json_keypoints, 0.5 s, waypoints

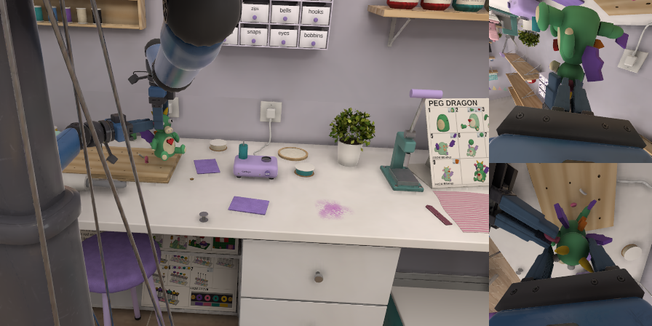R 628 125 181, 1 0 -100, 98 20 0, 66. L 591 156 181, 82 -57 -4, 57 82 0, 10. Base. Camera -530 -437 626, 88 21 -42, 25 -97 4
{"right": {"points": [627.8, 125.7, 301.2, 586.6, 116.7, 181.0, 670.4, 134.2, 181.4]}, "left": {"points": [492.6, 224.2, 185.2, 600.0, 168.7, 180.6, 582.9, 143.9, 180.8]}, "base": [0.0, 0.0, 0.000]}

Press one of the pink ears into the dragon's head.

{"right": {"points": [627.1, 125.8, 303.0, 605.2, 120.9, 182.9, 650.0, 130.3, 183.1]}, "left": {"points": [491.1, 224.1, 185.1, 603.0, 175.5, 180.7, 577.6, 138.1, 180.8]}, "base": [0.0, -0.1, -0.001]}
